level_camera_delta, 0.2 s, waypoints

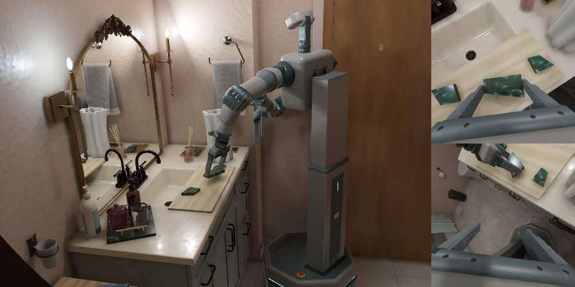R 203 773 2155, -6 84 -54, -21 52 83, 128. L -64 895 2017, -27 94 21, 62 0 79, 108. Base. Camera 958, -2 34 94, 100 6 0

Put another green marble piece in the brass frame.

R500500500 L471481519500495500490
